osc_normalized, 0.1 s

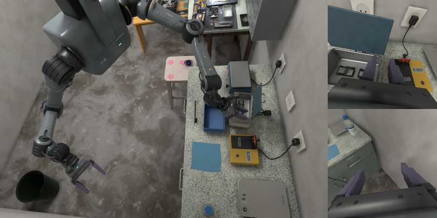R 332 -529 215, 78 -5 -63, -4 -100 3, 94. L 744 167 153, 75 32 -58, 39 -92 0, 32. Base. Camera 821 -385 1148, -40 31 -86, 80 58 -16

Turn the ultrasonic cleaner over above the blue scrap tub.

[0.000, 0.000, 0.000, 0.000, 0.000, 0.000, -1.00, 0.002, -0.002, -0.001, 0.000, 0.000, 0.000, 0.31, 0.000, 0.000, 0.000]
